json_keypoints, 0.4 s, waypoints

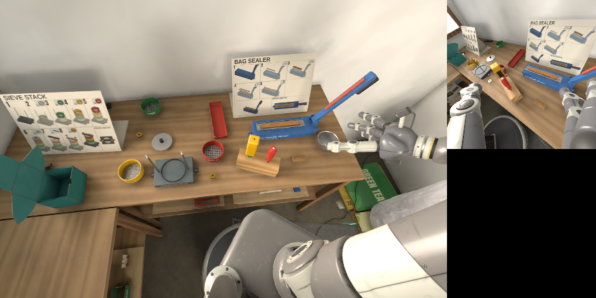R 493 30 335, 14 82 -55, 90 -33 -27, 152, tips 0 -93 176, 30 123 158, 0 90 178, -30 123 158. Base. Camera -4 190 875, 41 24 -88, 51 -86 0
{"arm": {"points": [475.8, -69.0, 400.7, 414.9, 58.7, 357.9, 570.8, 1.3, 312.0], "thumb": [0.0, -92.9, 175.8], "index": [30.3, 123.2, 158.0], "middle": [0.0, 90.1, 178.2], "ring": [-30.3, 123.2, 158.0]}, "base": [0.0, 0.0, 0.000]}

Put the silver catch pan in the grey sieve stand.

{"arm": {"points": [478.9, -69.9, 393.7, 429.0, 56.5, 347.6, 569.4, -1.3, 305.9], "thumb": [0.0, -80.4, 176.0], "index": [30.3, 124.2, 157.3], "middle": [0.0, 77.9, 178.2], "ring": [-30.3, 124.2, 157.3]}}
